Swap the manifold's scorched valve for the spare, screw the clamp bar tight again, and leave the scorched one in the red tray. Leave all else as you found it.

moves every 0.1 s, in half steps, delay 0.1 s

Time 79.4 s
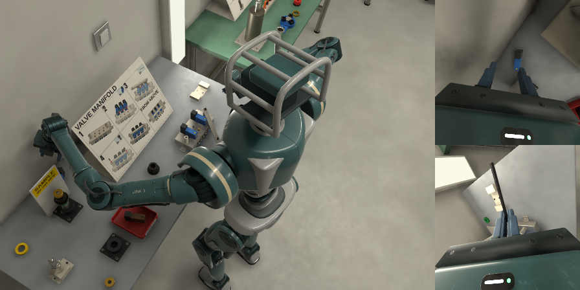C557 R531826536456582537562558447004e624755528 L369820438468595504594533488047e435773378

L504562498500496502500
L504554498500494502500
L504548500500494500500
L504532500
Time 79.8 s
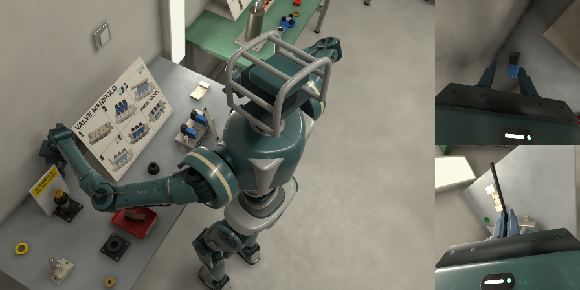C557 R531826536456582537562558447004e624755528 L369833438467594503594533491047e437778380

L502518500500498500500
L500506500
hold
hold
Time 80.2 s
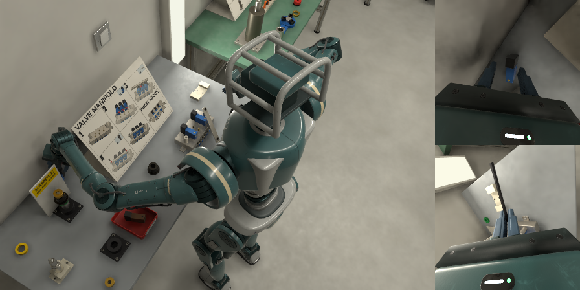C557 R531826536456582537562558447004e624755528 L370837438467594503594533493047e438779380

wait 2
L498522498
L496542496500500498500
L496544496
L496536496
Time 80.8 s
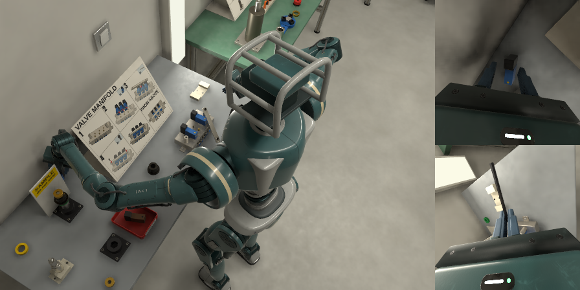C557 R531826536456582537562558447004e624755528 L369842437468595503594532493047e438780381

L500532498
L500528500502500500460
L500516500500500500460
L500506500500500500460
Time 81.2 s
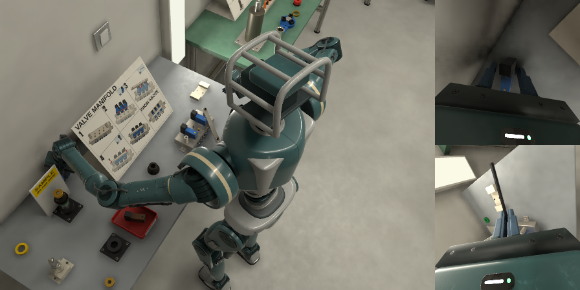C557 R531826536456582537562558447004e624755528 L369849437468595503594532493037e440782384

hold
hold
L500500500
hold
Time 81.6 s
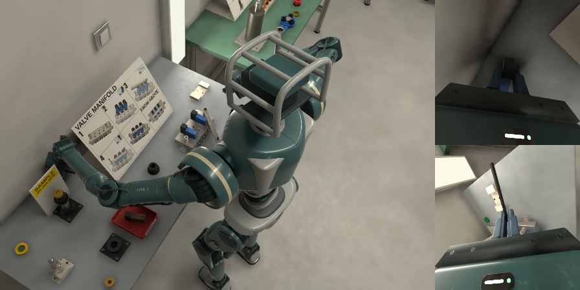C557 R531826536456582537562558447004e624755528 L369849437468595503594532493022e440782384

hold
L500476500
L500452500e495492484
L498432502500502500500
L498424500500504500500
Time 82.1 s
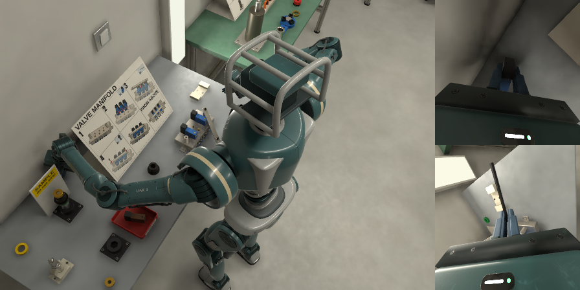C557 R531826536456582537562558447004e624754528 L369843437468595503594532493022e439780381

L498418502
L498420502500502500500
L500420504500502500500
L502418508500502500500
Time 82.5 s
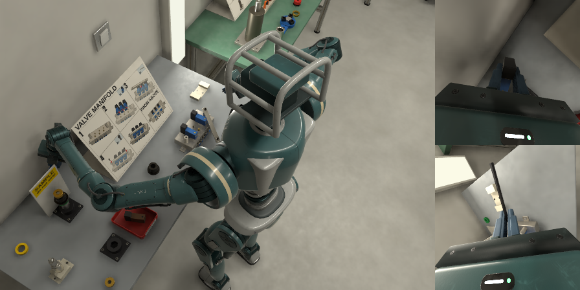C557 R531826536456582537562558447004e624754528 L369825437468595504594532491022e436774378

L507414514500502500500
L517412519500500498500
L541422512502492496500
L568438498504484494500
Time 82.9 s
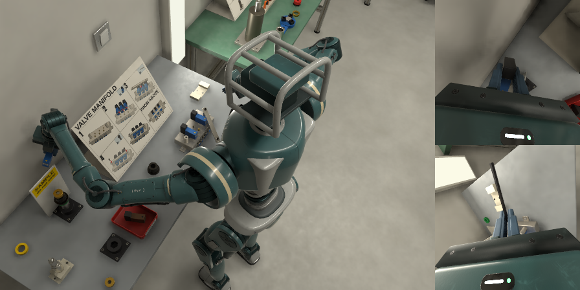C557 R531826536456582537562558447004e624754528 L370809440468595504594532490022e434769379

L593464478505476492500e505516456
L610486467505470490500
L621504475505468488500e511516447
L622512492505468486500e504496462
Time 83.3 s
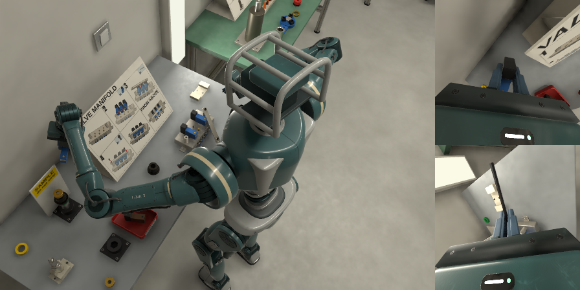C557 R531826536456582537562558447004e624755528 L390800436473596503596527507022e435771370

L619520521505470486500e497488490
L615528543503472486500e493490518
L610534557503472488500e494500540
L606534562503474490500e497506552
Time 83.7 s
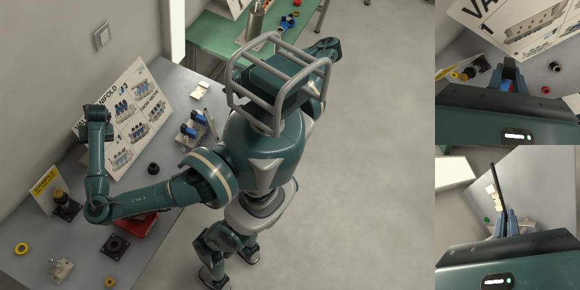C557 R531826536456582537562558447004e624755528 L418805442482598502593517532022e435770369

L604534564503474490500e500508562
L604534564503474488500e504510568
L604534564503476488500e508512572
L604532564501476490500e513510575
